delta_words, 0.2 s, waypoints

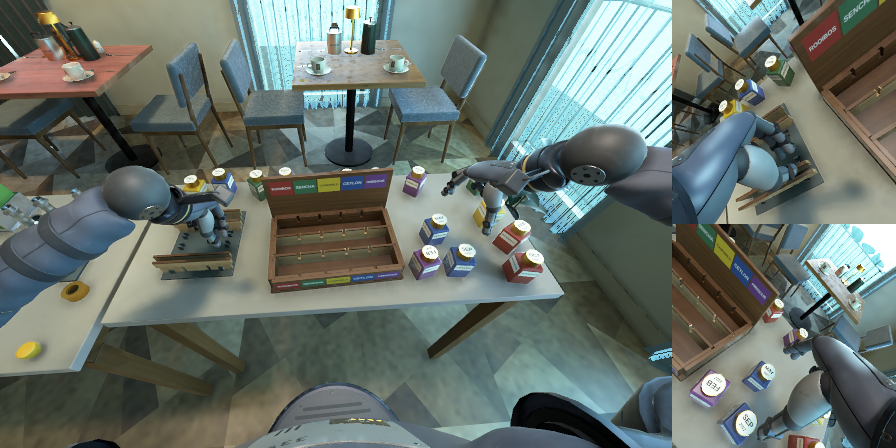R 267 379 349, 0 100 0, -37 0 93, 96, tips 15 -11 123, 23 106 124, 6 105 125, -10 40 66, -21 39 59. L -259 446 326, 2 99 -14, 9 -14 -99, 12, tips 15 -33 125, 24 -61 125, 7 -60 126, -10 -40 66, -22 -40 59. Base. Head -5 51. Camera 553, 0 77 63, 100 0 0

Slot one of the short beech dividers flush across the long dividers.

R left 1 tipaway 0t500499500i499500500m500500500r500500500l500500500 L left 47 down 13 near 1 tipaway 2 ccw 1 open 1t500501500i500500501m500500500r500500500l501500499 B500500501 E501499
